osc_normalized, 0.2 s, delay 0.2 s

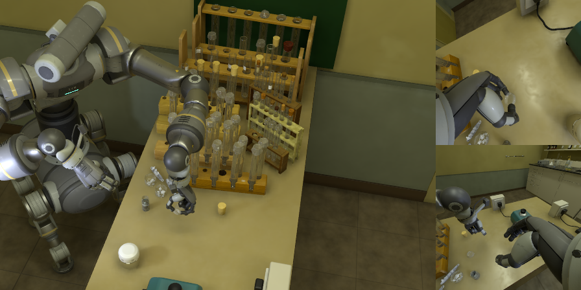R 682 -61 277, -10 61 -79, 99 2 -11, 38, tips 13 14 105, 20 64 106, 5 64 105, -9 34 56, -18 33 50. L 775 97 112, -12 -51 -85, -41 -75 51, 11, tips 14 -22 91, 15 -54 91, 5 -37 58, -8 -35 51, -18 -34 46. Camera 1750 -446 1501, -58 41 -70, 55 83 3

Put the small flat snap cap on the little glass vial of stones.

[0.131, -0.002, -0.085, 0.195, 0.036, 0.015, 0.08, 0.000, 0.000, 0.000, 0.000, 0.000, 0.000, 0.000, 0.000, 0.000, 0.000, 0.000, 0.006, -0.006, 0.000, 0.000, -0.015, -0.033, 0.073, -0.165, 0.073, 0.112, 0.79, 0.000, 0.000, 0.000, 0.000, 0.000, 0.000, 0.000, 0.000, 0.000, 0.000, 0.000, 0.000, 0.000, 0.000, 0.000]
